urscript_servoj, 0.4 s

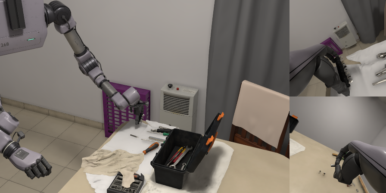R joints 36 -1 70 35 -52 -30, 727 -153 285, 33 32 -89, 83 36 44, 0, tips 15 38 108, 21 49 110, 5 44 68, -12 41 60, -27 38 55. L joints -5 24 78 -3 -99 133, 267 540 54, 0 0 -100, 71 -70 0, 88, tips 14 9 124, 25 -100 124, 5 -89 125, -14 -87 121, -36 -87 109. Torso joints 588. Base. Camera 1764 -435 1168, -73 49 -48, 56 83 0
servoj([0.6292, -0.0177, 1.2207, 0.6087, -0.9090, -0.5190]) # right
rq_move(255) # right
set_thumb([0.015, 0.038, 0.108]) # right
set_index([0.021, 0.049, 0.110]) # right
set_middle([0.005, 0.044, 0.068]) # right
set_ring([-0.012, 0.041, 0.060]) # right
set_little([-0.027, 0.038, 0.055]) # right
servoj([-0.0906, 0.4136, 1.3563, -0.0553, -1.7206, 2.3127]) # left
rq_move(22) # left
set_thumb([0.014, 0.009, 0.124]) # left
set_index([0.025, -0.100, 0.124]) # left
set_middle([0.005, -0.089, 0.125]) # left
set_ring([-0.014, -0.087, 0.121]) # left
set_little([-0.036, -0.087, 0.109]) # left
set_torso([0.588])
set_base([0.000, 0.000, 0.0000])

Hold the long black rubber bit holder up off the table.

servoj([0.6291, -0.0181, 1.2208, 0.6075, -0.9088, -0.5188]) # right
set_thumb([0.017, 0.042, 0.107]) # right
set_index([0.021, 0.044, 0.106]) # right
servoj([-0.0938, 0.4175, 1.3698, -0.0494, -1.7326, 2.3115]) # left
rq_move(63) # left
set_thumb([0.015, -0.002, 0.126]) # left
set_index([0.024, -0.087, 0.126]) # left
set_middle([0.005, -0.091, 0.125]) # left
set_ring([-0.015, -0.088, 0.121]) # left
set_little([-0.037, -0.087, 0.110]) # left
set_base([0.000, 0.000, -0.0001])
